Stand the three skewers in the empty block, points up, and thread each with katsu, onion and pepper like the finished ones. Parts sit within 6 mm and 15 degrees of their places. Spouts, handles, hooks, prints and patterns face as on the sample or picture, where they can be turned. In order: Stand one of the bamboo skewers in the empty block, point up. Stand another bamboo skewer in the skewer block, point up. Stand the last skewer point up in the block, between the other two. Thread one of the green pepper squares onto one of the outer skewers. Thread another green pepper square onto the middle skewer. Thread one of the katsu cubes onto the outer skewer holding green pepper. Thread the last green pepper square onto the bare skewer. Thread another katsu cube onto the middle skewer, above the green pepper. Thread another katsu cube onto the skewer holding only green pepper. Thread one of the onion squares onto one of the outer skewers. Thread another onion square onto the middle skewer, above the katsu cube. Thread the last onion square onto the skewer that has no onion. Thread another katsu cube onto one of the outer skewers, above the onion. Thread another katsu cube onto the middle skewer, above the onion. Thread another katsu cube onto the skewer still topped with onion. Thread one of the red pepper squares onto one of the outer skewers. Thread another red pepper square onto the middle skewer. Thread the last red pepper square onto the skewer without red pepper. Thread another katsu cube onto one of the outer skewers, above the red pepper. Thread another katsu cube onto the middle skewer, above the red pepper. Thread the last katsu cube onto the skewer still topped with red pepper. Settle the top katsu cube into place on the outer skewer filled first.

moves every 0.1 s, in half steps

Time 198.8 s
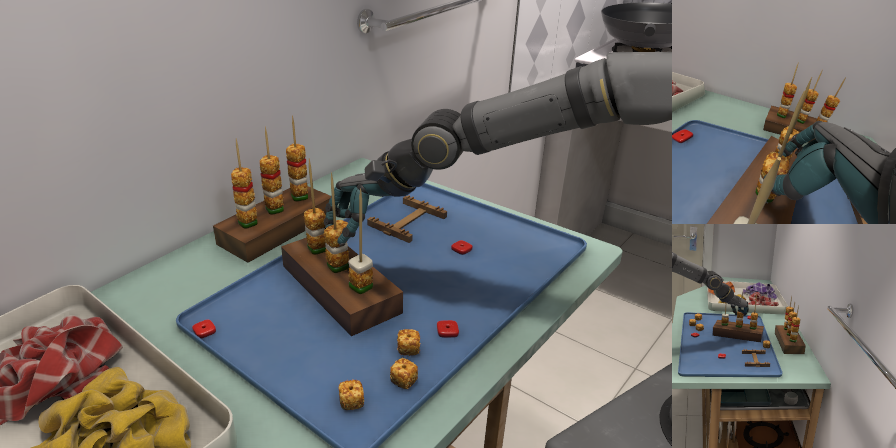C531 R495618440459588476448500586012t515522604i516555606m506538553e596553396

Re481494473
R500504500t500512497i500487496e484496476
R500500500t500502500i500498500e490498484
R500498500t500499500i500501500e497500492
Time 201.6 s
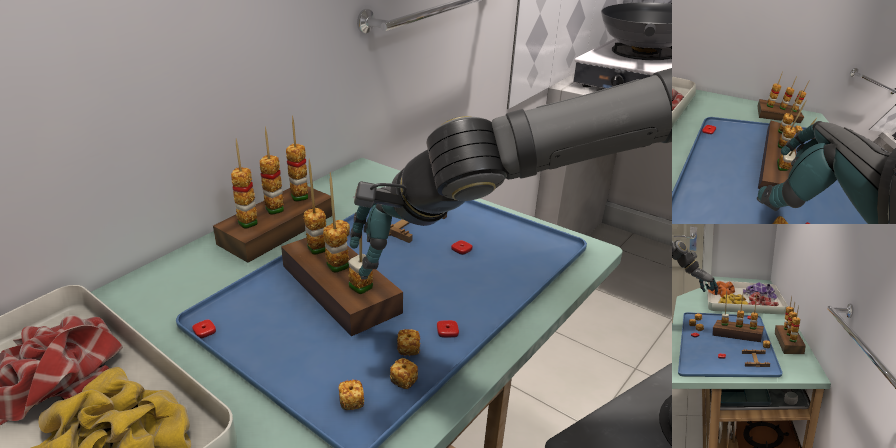C531 R503604400463593497484497599032t513508604i513570605m506536562e605547371

R503600423497504495500
R502598428497504495500
R501596435497504495500
R500586445497504497500
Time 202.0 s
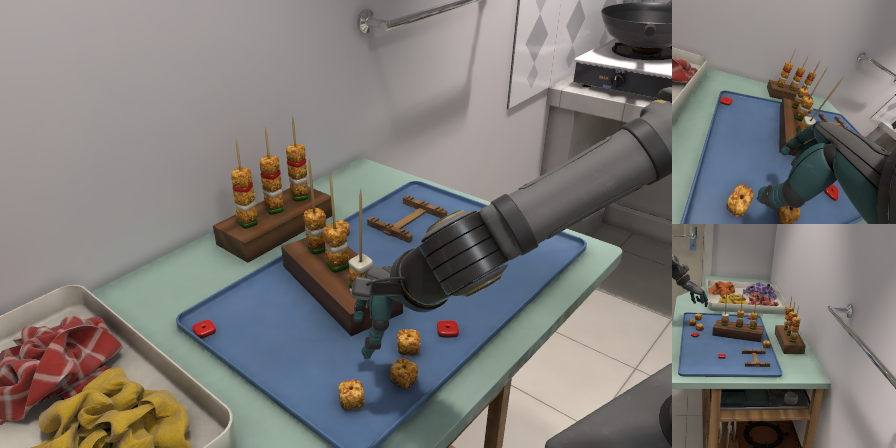C531 R503622386466594496487499599032t513508604i513570605m506536562e598548374

R501568462
R502546476
R501522490
R500508497
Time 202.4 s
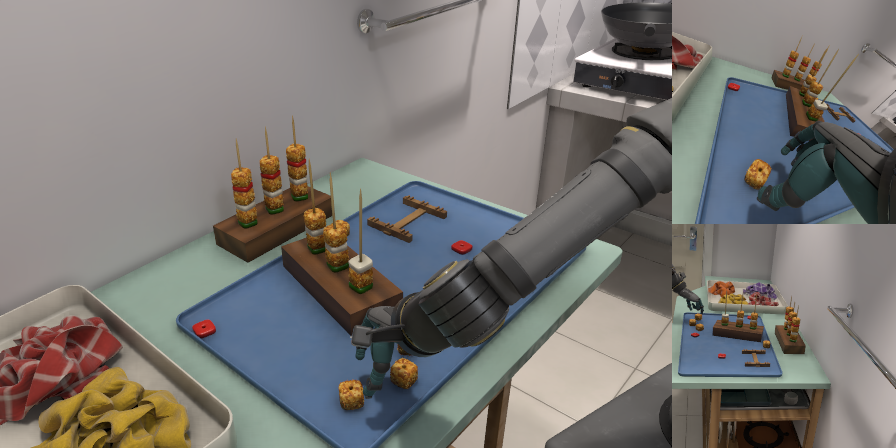C531 R503630382466594496488500599032t513508604i513570605m506536562e592550375

hold
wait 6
R502498504
hold
hold
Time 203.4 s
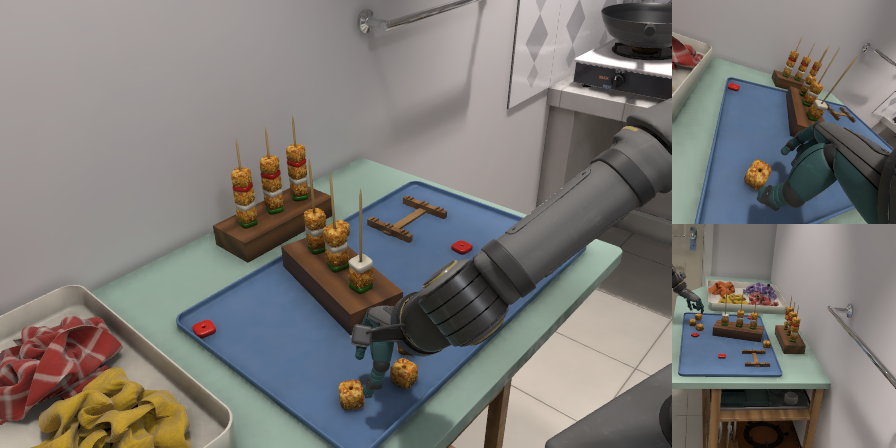C531 R503630382466594496488500599032t513508604i513570605m506536562e592550376

hold
R493512499498498499500t500502500i500499500
R483524498498496499500t500506500i500495500
R480534499498494499500
R482536500500494500500t500505500i500495500
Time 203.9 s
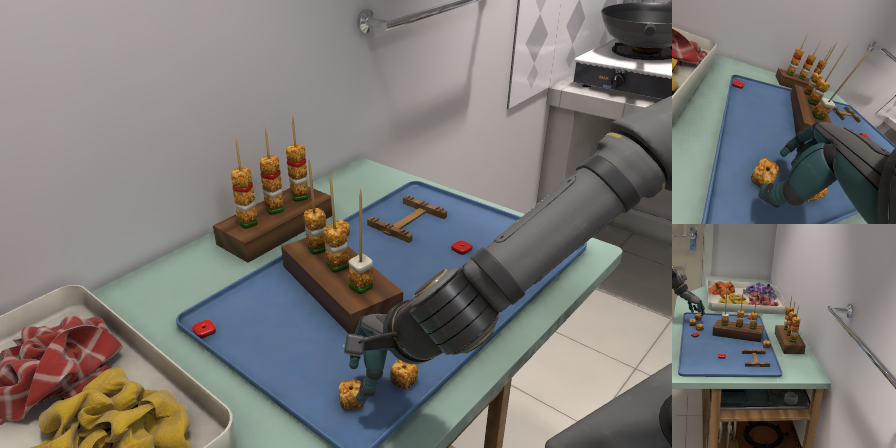C531 R501633382467594495486500599028t513511604i513567605m506536562e588551377

R492528501t500504500i500495500
R496518502t500504500i500495500
Rt500504500i500495500
Rt500504500i500494500
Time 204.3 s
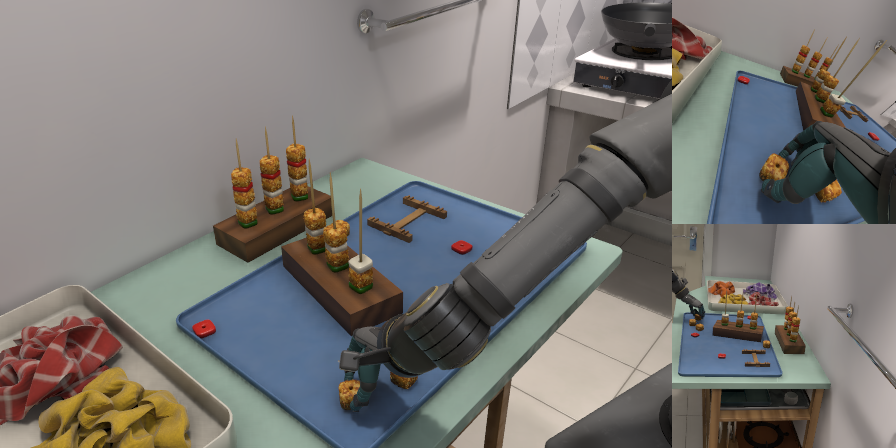C531 R499638382467594494484500599019t513517604i513561606m506536562e585553378

R502500501t500504500i500494500
Rt500504500i500494500
Rt499502499i500497499
Rt500507499i501493498m500500498
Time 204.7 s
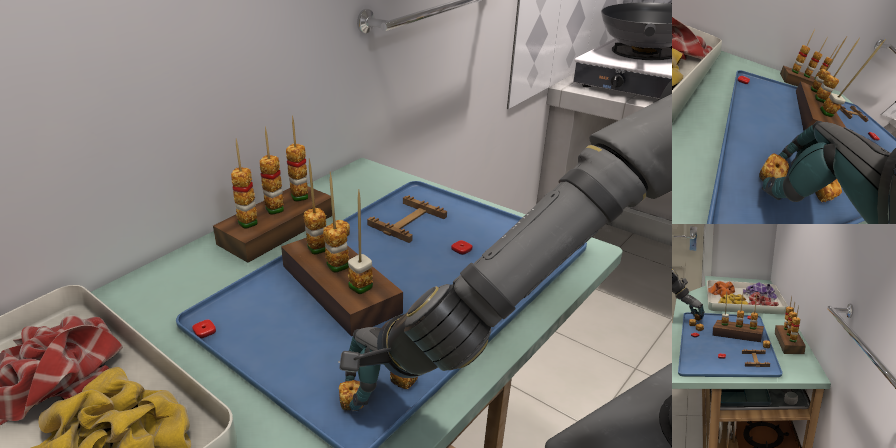C531 R499638382467594494484500599016t513518605i513557606m506536562e585553378

Rt501511497i502489496m500500497
Rt501512498i502489497
Rt501513497i501488497m500500497
Ri501489497m500500497
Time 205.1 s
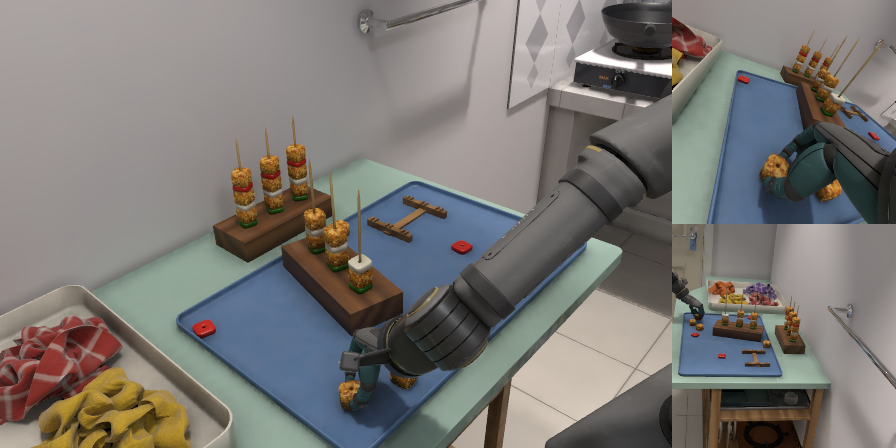C531 R499638382467594494484500599014t513520604i513555605m506536559e585553378

R500496503
R500484503m500500497
R502468507500498500500
R503444515500496500500
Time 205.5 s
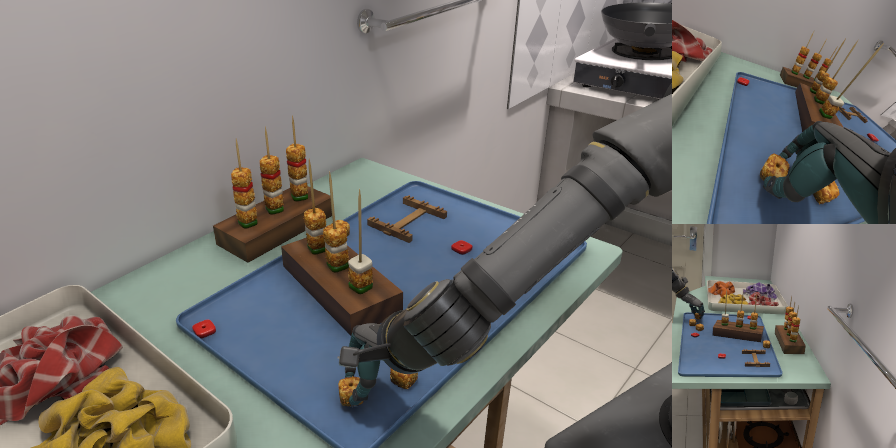C531 R499636382467594494484500599013t513520604i513555605m506537556e586552378

R504422530498494499500m500500498
R505406544500490497500
R507400553500488497500
R507398559501486496500m500501499
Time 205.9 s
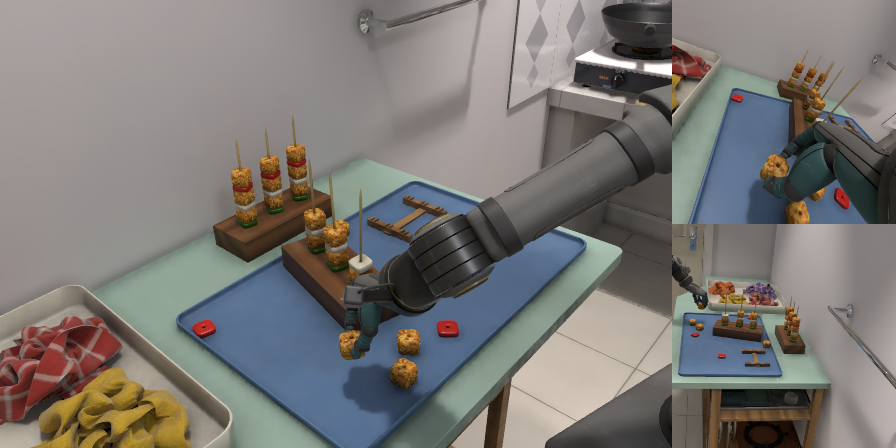C531 R500621388469595492478501598013t513520604i513555605m506537554e596549375

R508398565500486497500
R510400569501486498500
R513402571500486500500
R513408574500484500500
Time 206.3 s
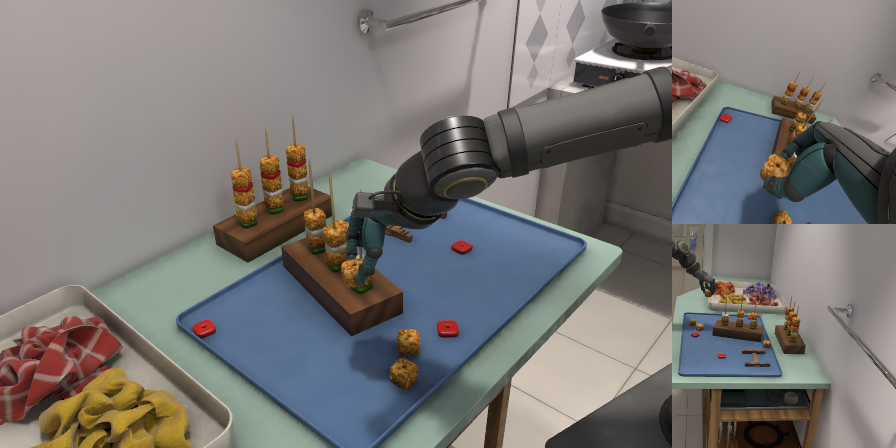C531 R502602400470595490470501595014t513520604i513555605m506538553e604547372

R515412581500482500500
R514422591502480501500
R513432595500480503500
R510450598500480503500
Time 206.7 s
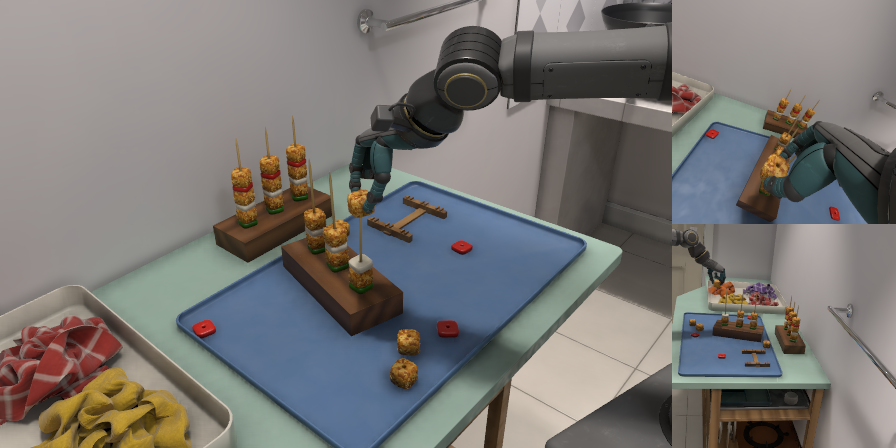C531 R505587415471595486459501591014t513520604i513555605m506538553e605547373

R509466594499480504500
R505484578500484503500
R503492558500488503500
R501498533
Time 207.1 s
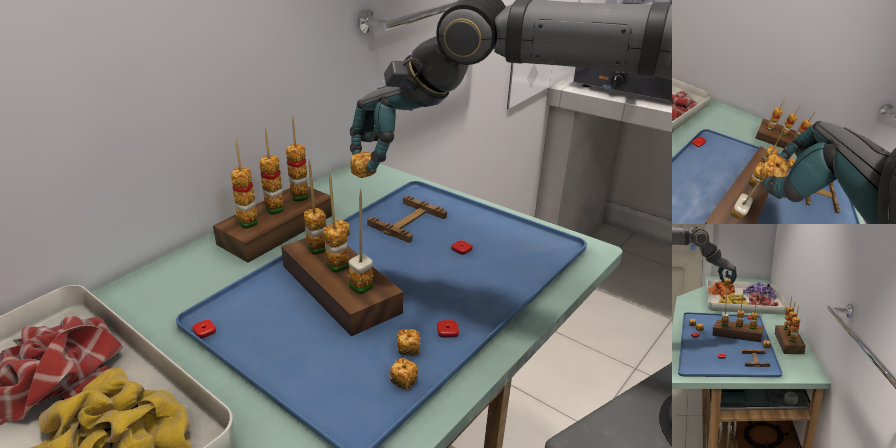C531 R506583430471594483450500586014t513520604i513555605m506538553e603548377

hold
hold
hold
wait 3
R500502494t502517495i503483494
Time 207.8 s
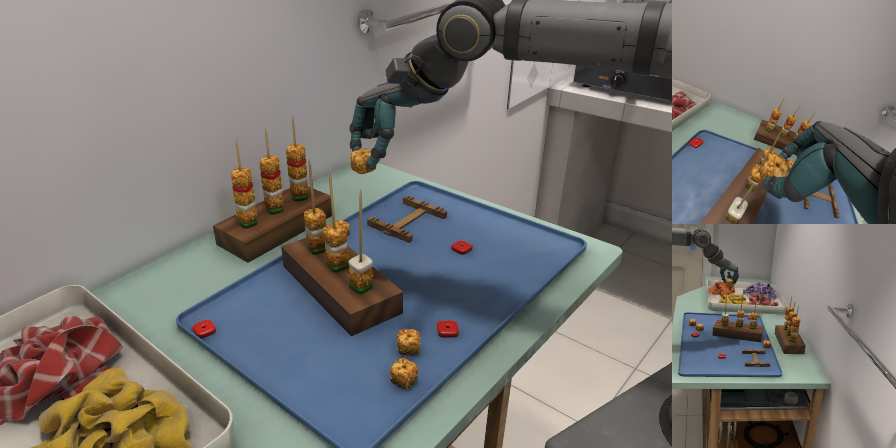C531 R506583431471594482449500586014t513520604i513555605m506538553e602548378

R496504486t502519494i503481493
R496508480t502520494i503480493
R496508480m500500499
R496510486
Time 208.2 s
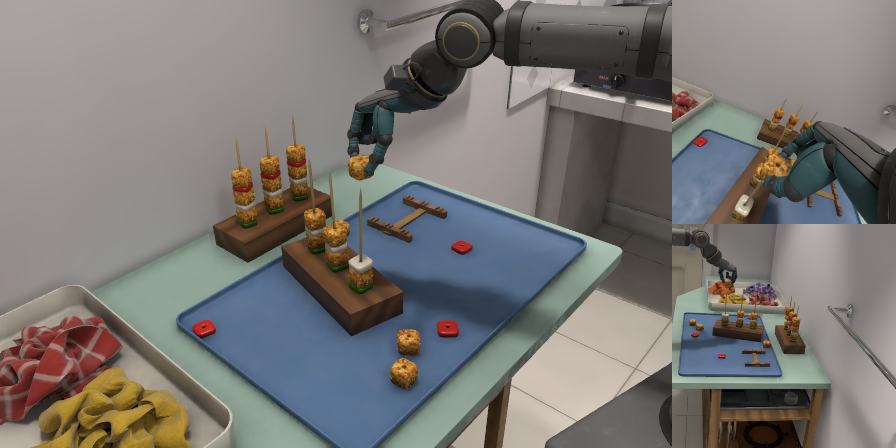C531 R505584428471594482449500586013t513521604i514555605m506538553e603548377

R497512492
R498512499
R502514501
R502516501
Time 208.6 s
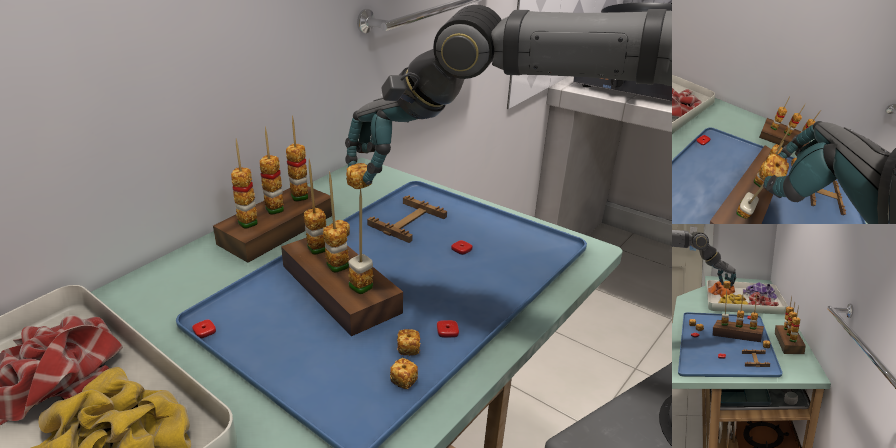C531 R504587427471594482449500586013t513521604i514555605m506537552e603548377

R502520501
R502528501
R500538503
R499550502
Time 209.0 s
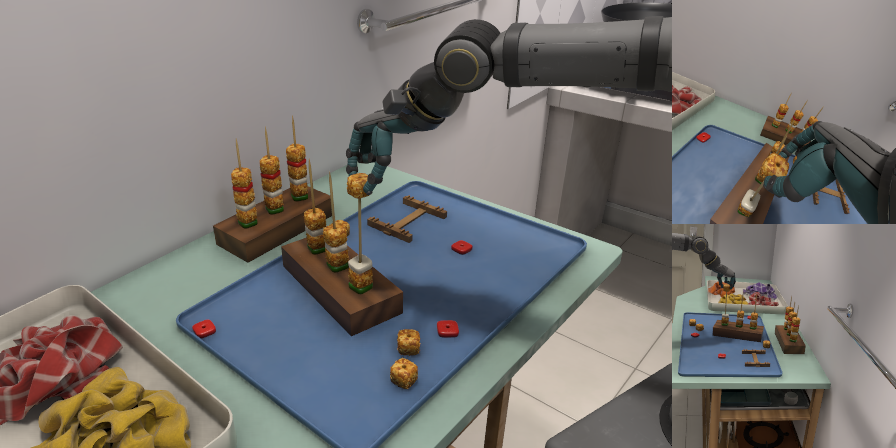C531 R504590427471594483449500586013t513521604i514555605m506537552e603548377

R496564502
R496570502498498499500
R496572502
R499572502
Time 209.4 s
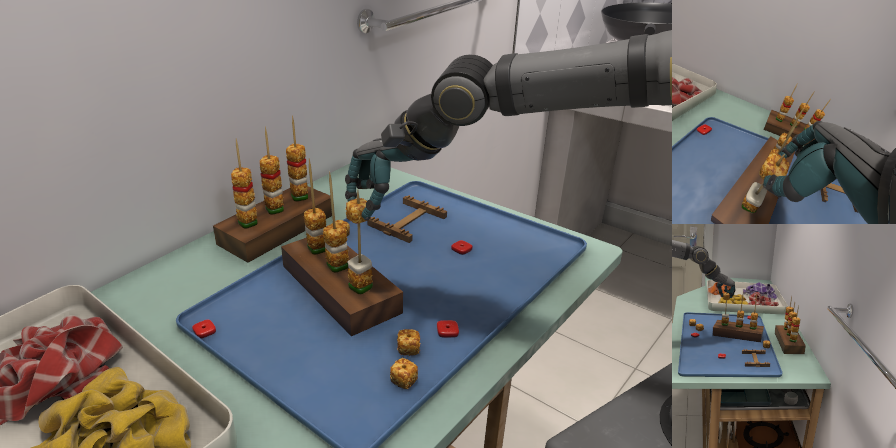C531 R504601427471594482448500585013t514521604i514555605m506537552e602548378

R499572502
R499570502
R499568502
R500560500
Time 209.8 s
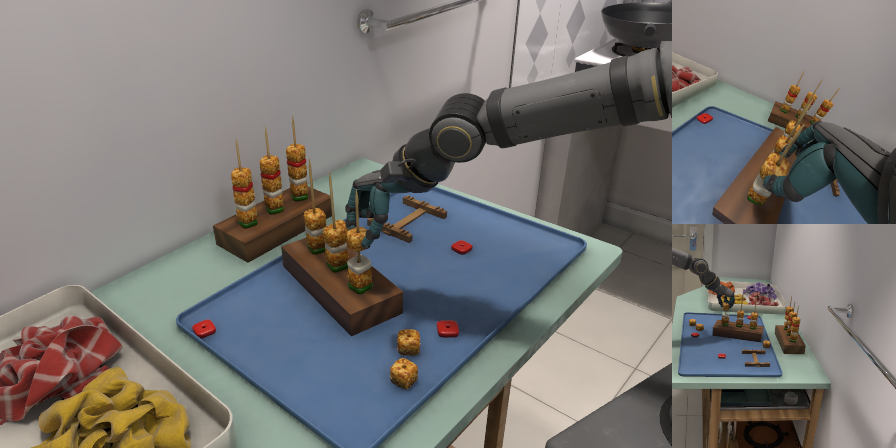C531 R503612427471594482448500585013t514521604i514555605m506537552e600548379

R500548500
R500530500
R502518501
Rt502520494
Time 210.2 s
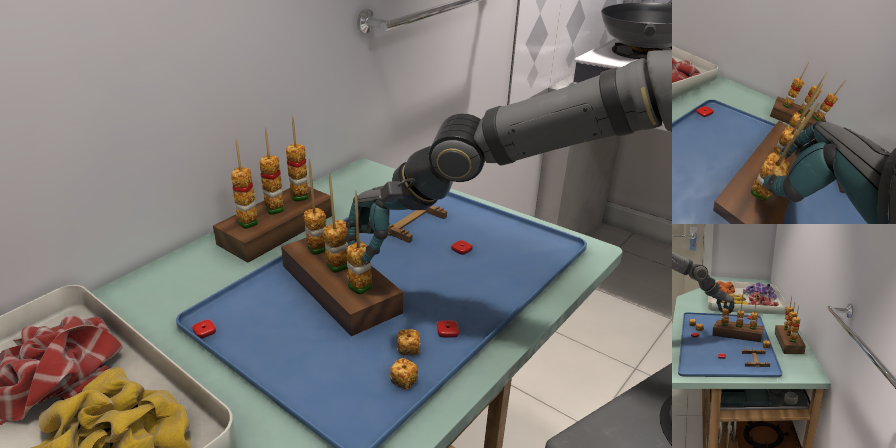C531 R503617427470594482448500585013t514521604i514555605m506537552e599549380

hold
R500510500
Rt501515496i501485495
R500504500t500505499i500495499
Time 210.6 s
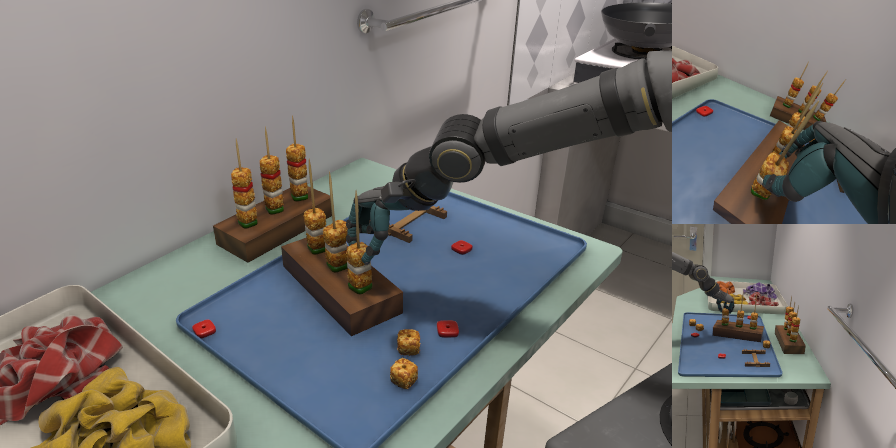C531 R504617427470594482448500585013t515521604i514555605m506537552e599549380

R500500500t500499500i500501500
hold
Rt500499500i501501500
Rt500498500i501502500
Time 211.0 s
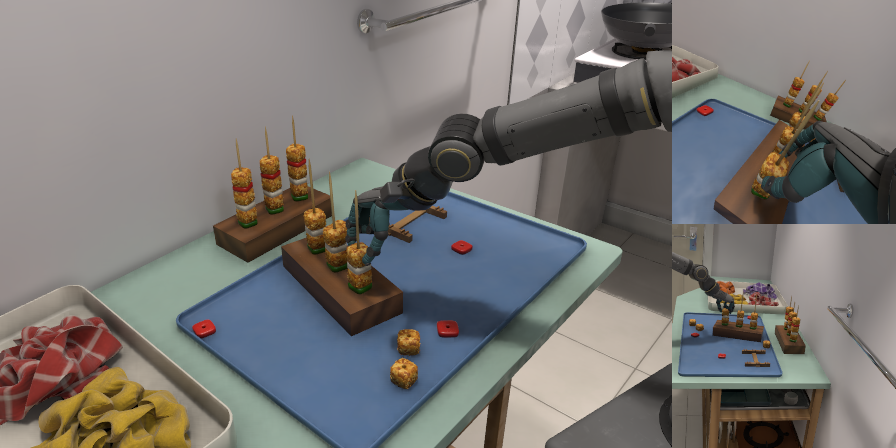C531 R503617427471594482448500585016t515519604i514557605m506537552e599549380

R500498503t499495500i500506500m500500502
R505488504t498492500i499510500m500499505
R509472508t498494500i498507500m500498506
R513452509t499497500m500499506
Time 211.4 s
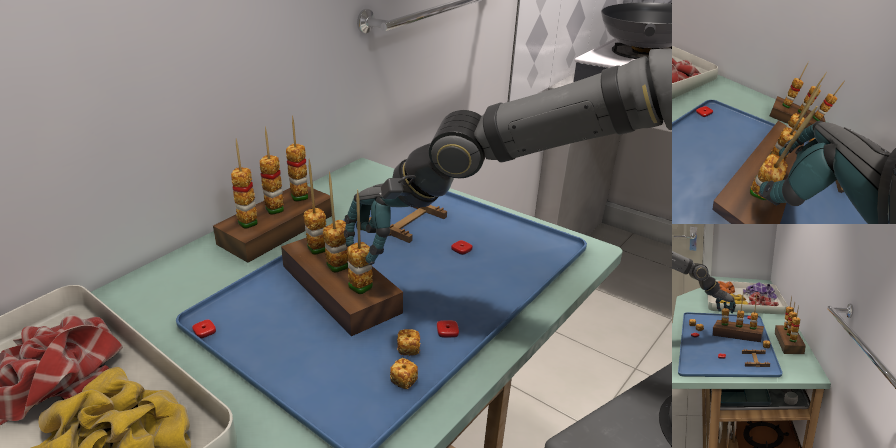C531 R504615427471594482448500585027t514512604i514566606m506536557e600548380

R516432511t499500500m499500505
R515410510
R510396506497498500500m500501502
R496396499496496502500
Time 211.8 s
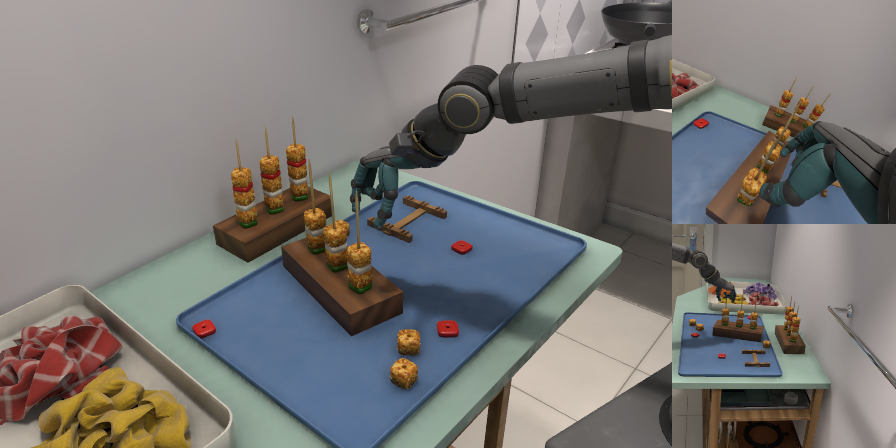C531 R506603428471594482448500585027t513512604i513566606m505536561e603548377

R484408494494494500500m500500501
R475430492494494500500
R477454493
R484476497
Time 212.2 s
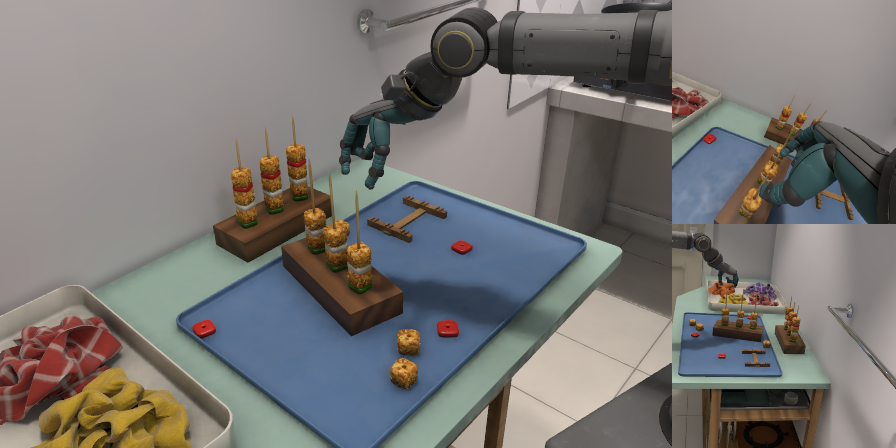C531 R503588427471593478445503584027t513512604i513566606m505536562e601548379

hold
hold
R502500501
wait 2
Rt500498501i500504501
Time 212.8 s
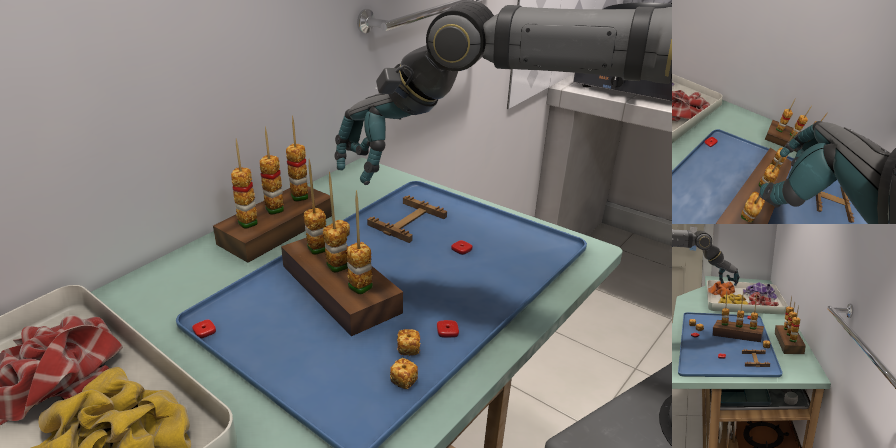C531 R502586427471593478445503583027t513512604i513566606m505536562e601548379

Rt500491501i500511501
Rt500483500i500518499
Rt500481498i500518497
Rt500486498
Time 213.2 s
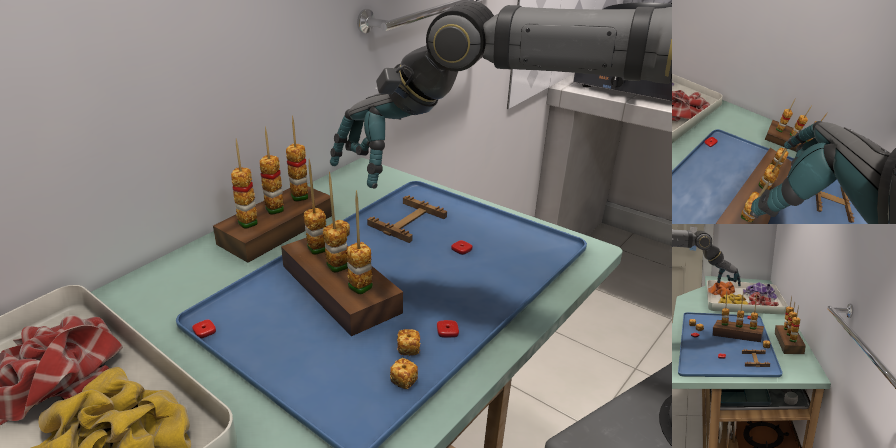C531 R502586427471593478445503583050t513497605i513583605m505536562e601548379

hold
hold
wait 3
R487490500499498502500t500505501i500490499
R470484495497496503500t500509500i500483491
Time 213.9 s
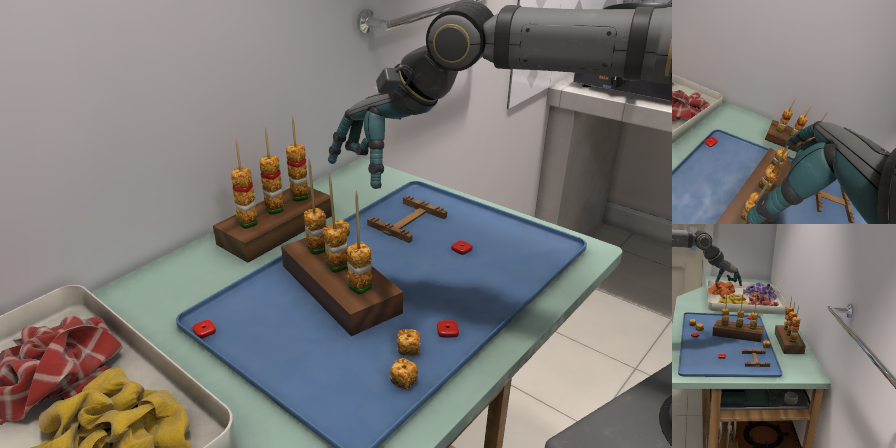C531 R502586427471593478445503583060t513490603i513588604m505536562e600548379

R445484490495494503500t500511495i500483487
R428494489495492503500t500513488i501489489
R411516487t500511487i501492495
R404538486496494505500t500511491i500497499
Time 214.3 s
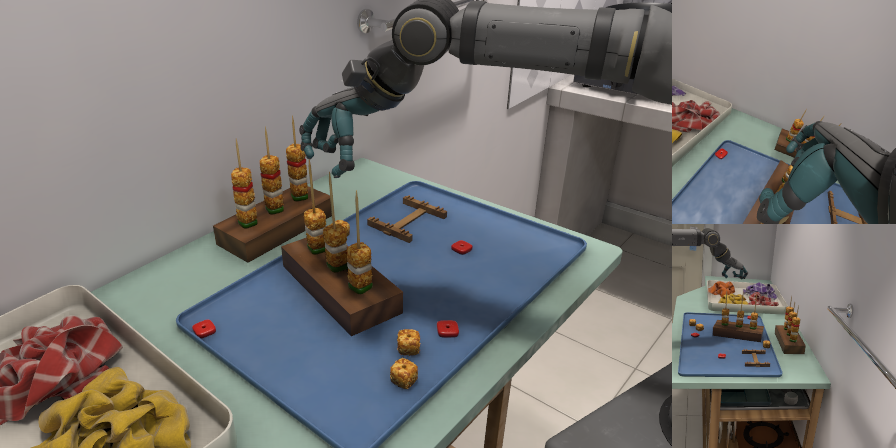C531 R489584425471592474441504581032t513507595i513567592m505536562e592551386

R404560486498496506500t500503499
R410572489t500502500i500496499m500500499
R417584489500498506500t500502499i500498500m500501500
R423592489i500499500m500501500
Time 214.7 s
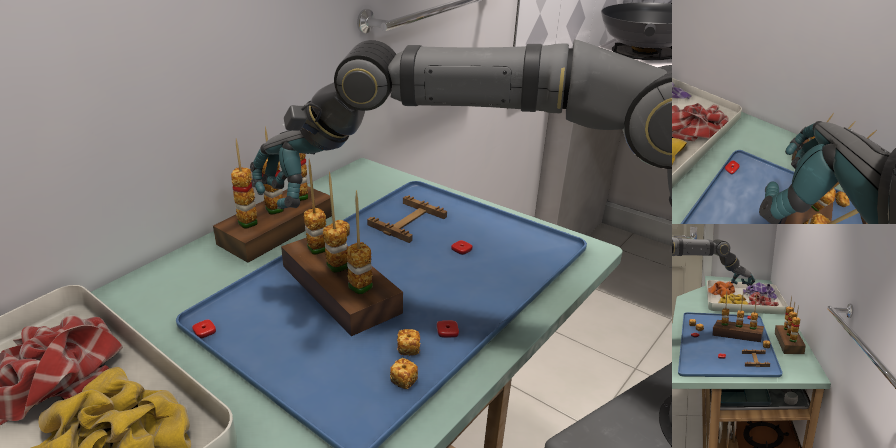C531 R472596422469591472439504579026t513512592i514563591m505537562e579558391

R431598488500500506500t500508497i501494498m500500498
R435600489500500506500t500501499i500499500m500499500
R441602489500500506500t500504499i500496499m500499499
R444604492500500506500t500499500i499504501m500500501
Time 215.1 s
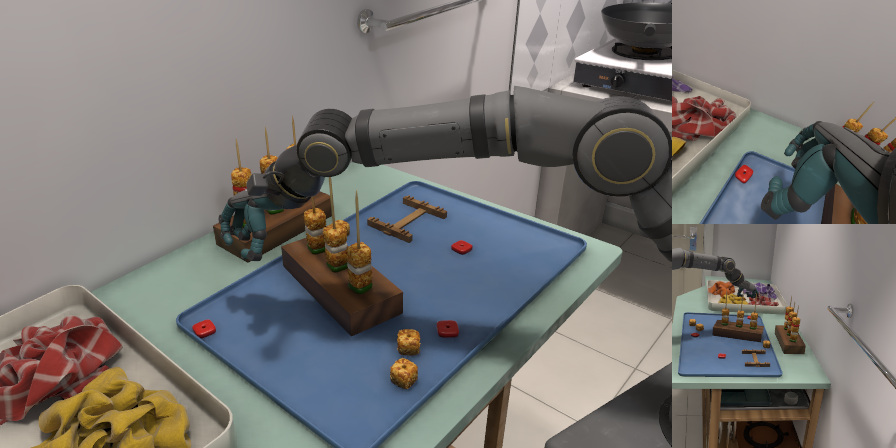C531 R460615420467590472439502579020t513516590i514560591m505536561e569567393

R451600492499498507500
R457592495499498507500
R467570498498498506500
R476550500499498504500
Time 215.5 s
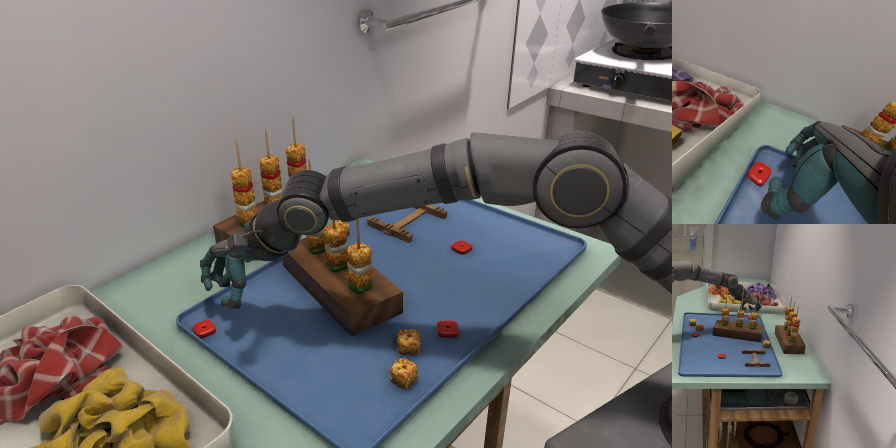C531 R451632419464589471438500578022t513516590i513564591m505537562e561576394

R489526501
hold
hold
hold
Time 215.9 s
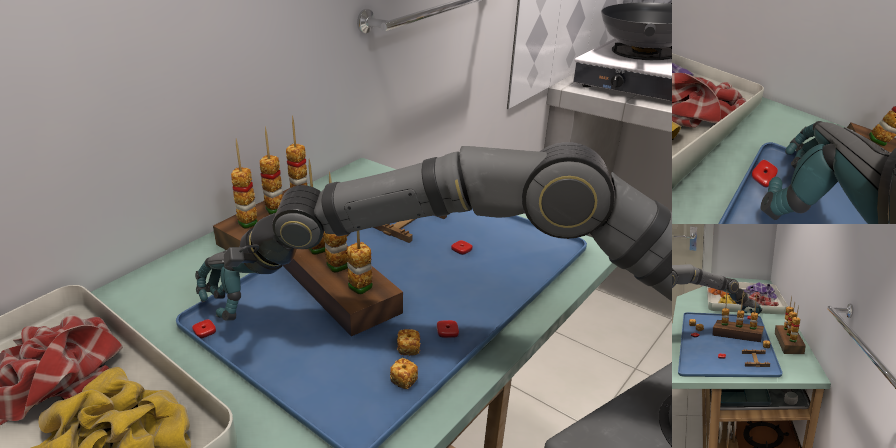C531 R449636419463588471437500578022t513516590i513564591m505537562e559579394

R502498501499500502500
hold
hold
hold
R492512493
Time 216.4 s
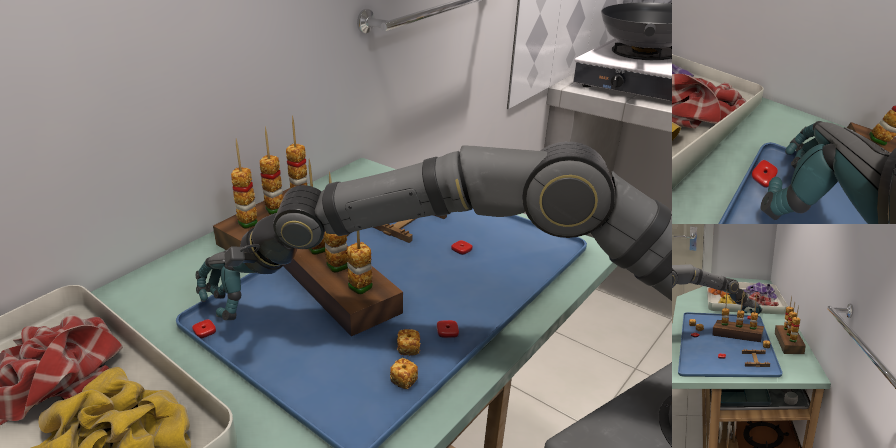C531 R449635419463588470437500578022t513516590i513564591m505537562e559579395

R484524489
R479536485501502498500
R484536489
R489530491
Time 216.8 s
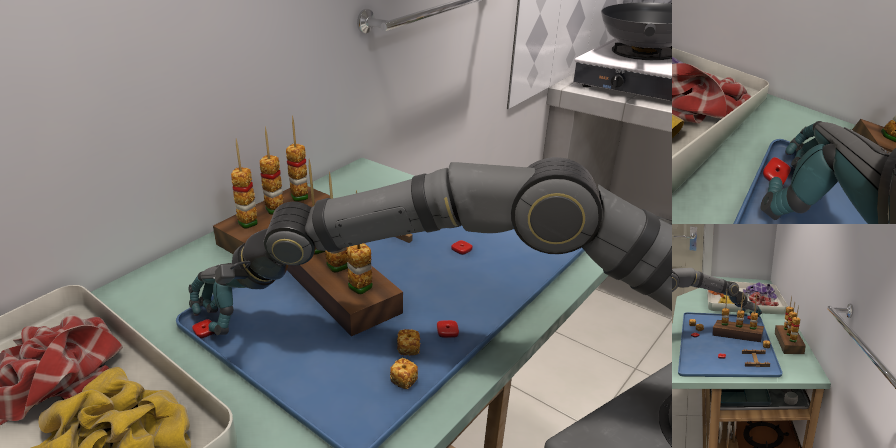C531 R446641417463588471438500578022t513516590i513564591m505537562e556583393

R497520497
hold
hold
hold
Rt500502500i500497500
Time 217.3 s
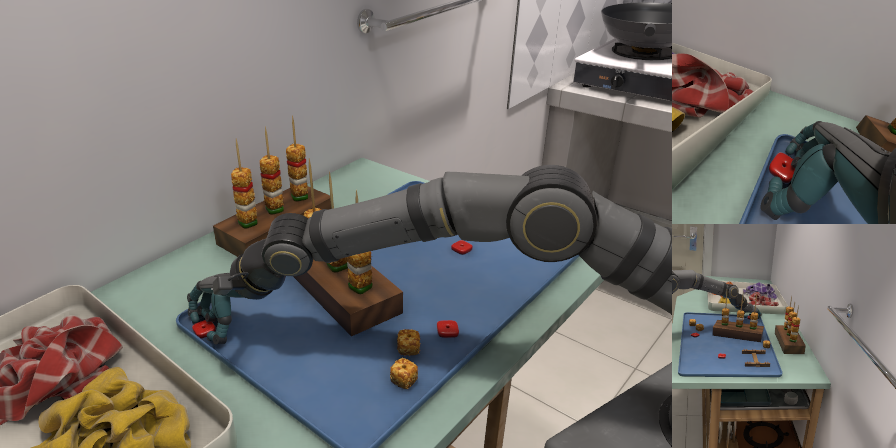C531 R445644416463588471438500579022t513516590i513564591m505537562e555585392

Rt501504500i501495500
hold
Rt501504500i501495500
Ri500496500
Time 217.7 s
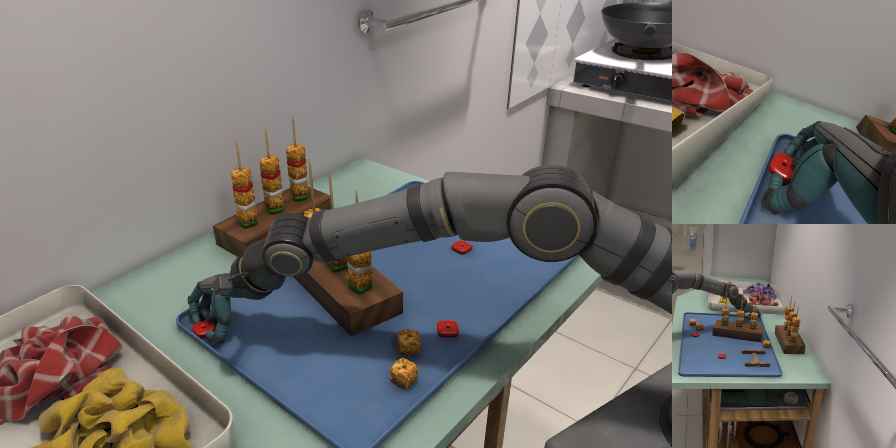C531 R445644416463588471438500579016t514519590i514558591m505537562e555585392

Rt500501500i500500501
Rt499500500i500499500
Rt500503499i501496498m500500498
Rt500505498i501494497m500500497
hold
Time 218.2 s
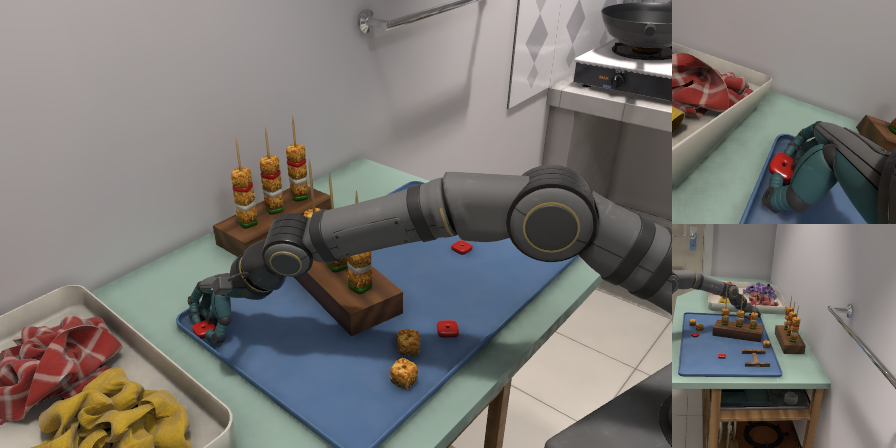C531 R445644416463588471438500579015t514520590i515557591m505537560e555585392

Rt500505499i500494499m500500497
Rt500502500i500496500
Ri500497500m500500497
hold
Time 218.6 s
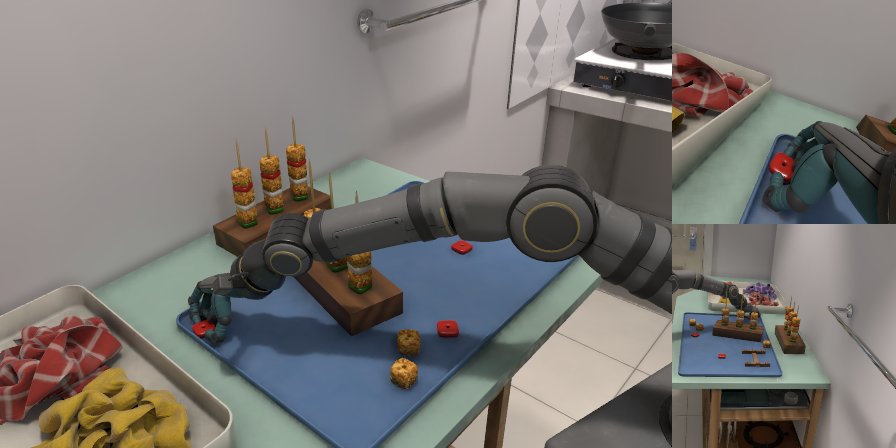C531 R445644416463588471438500579014t514521590i514557591m505537557e555585393

R502496501t500502499i501496498m500500498
R503482503t500504499i501494498m500500498
R506460505
R516432511t500505498i501493498m500501498
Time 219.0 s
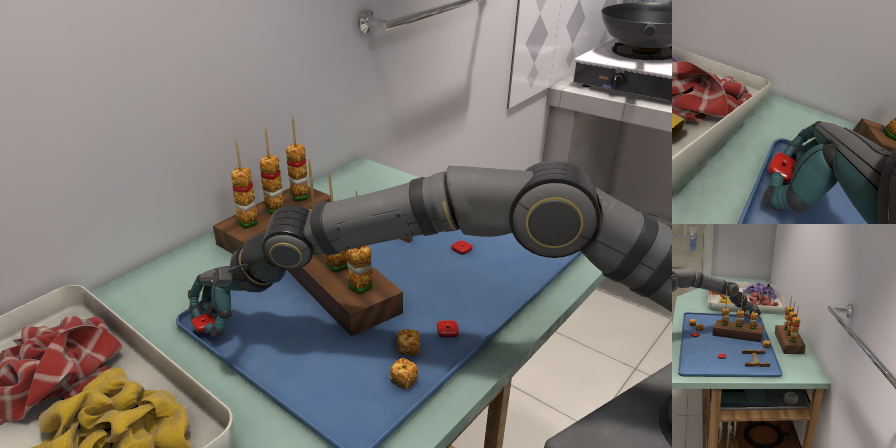C531 R446641417463588471438500579014t514521590i514557591m505537555e556583393

R530412518501498498500
R543398526
R551390530503500497500
R557388535503500497500
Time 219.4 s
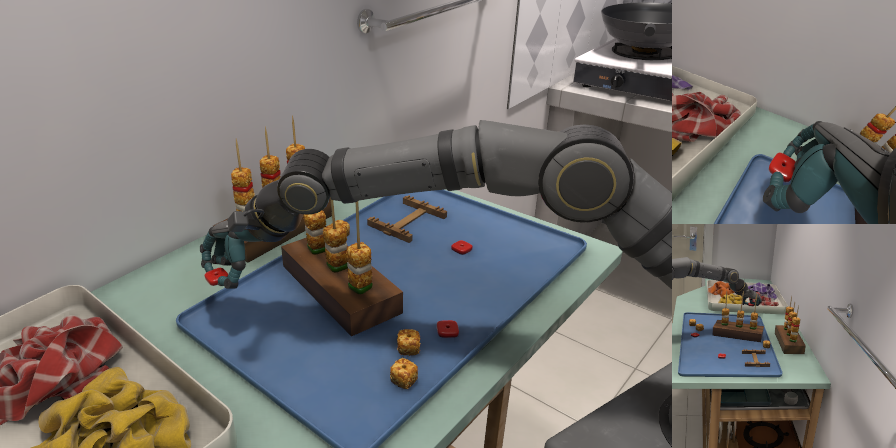C531 R453621421464589472438500578014t514521590i514557592m505538553e563574394

R558390537503500497500
R561394542503502497500t500505498i501493497m500500499
R563398546
R567406557503504500500
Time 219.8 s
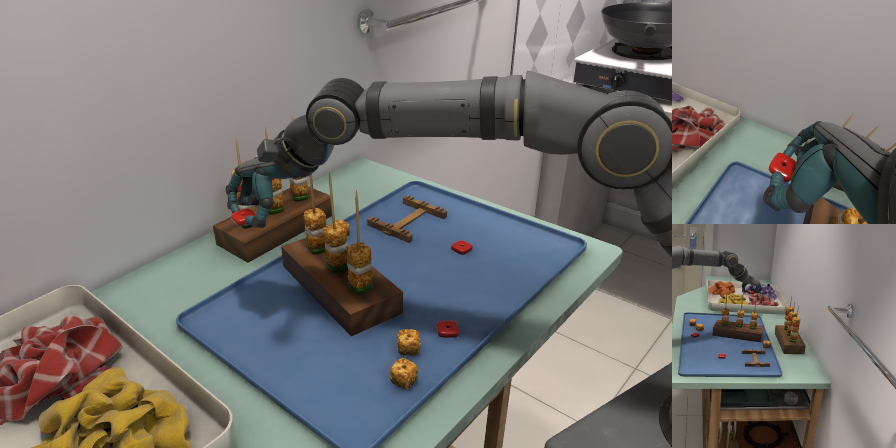C531 R465602429465590474439499579014t514521590i514557592m505538553e572565395

R571416568502504501500i501493498
R573434581500508503500e549478523
R575450591497508503500e545486528
R572468594496508502500
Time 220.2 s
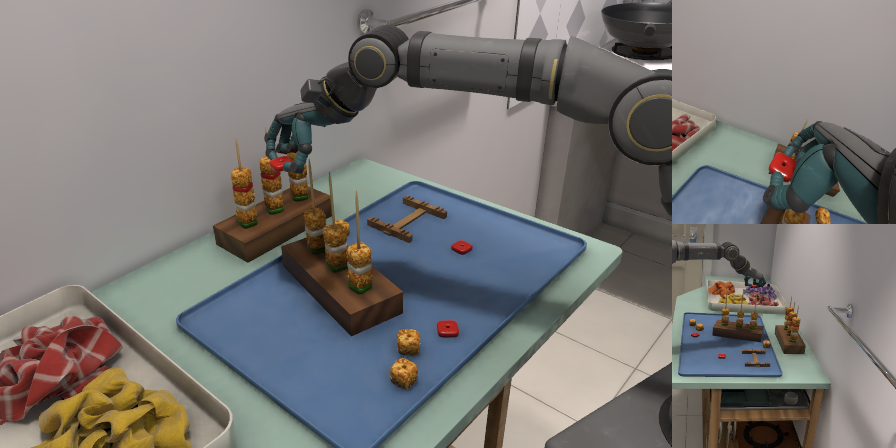C531 R478590443462589476442498582014t514521590i514557592m505538552e581560398

R566478588496508502500
R553488574496506502500
R538492554496504502500
R521496528497502500500
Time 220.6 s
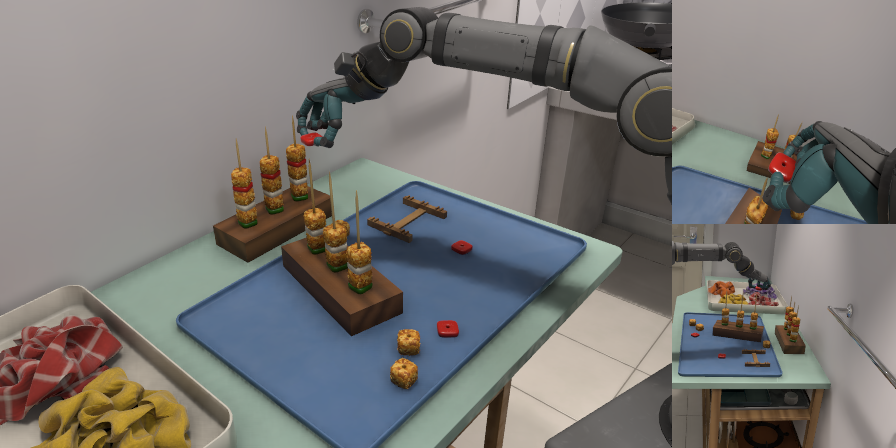C531 R487588455461588474445500584014t514521590i514557592m505538552e585560402

R508498512
hold
hold
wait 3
R498500493
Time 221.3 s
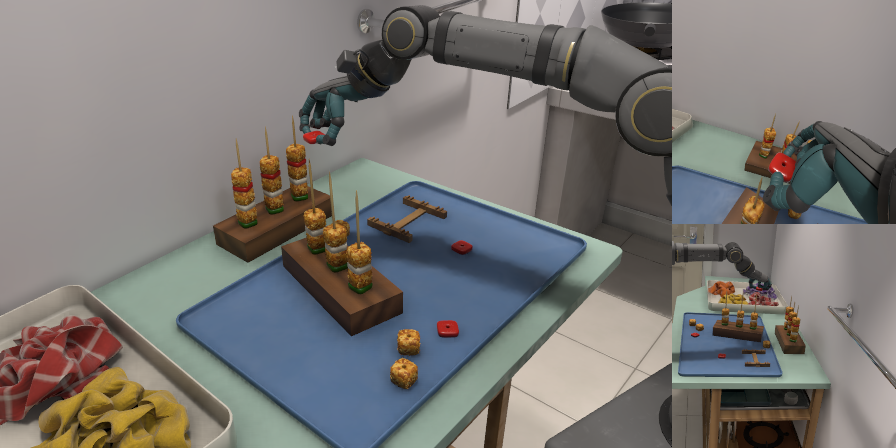C531 R487588456461588474445500584014t514521590i514557592m505538552e585560403

R496504483
R491508477500502500500
R491510477
R493510484
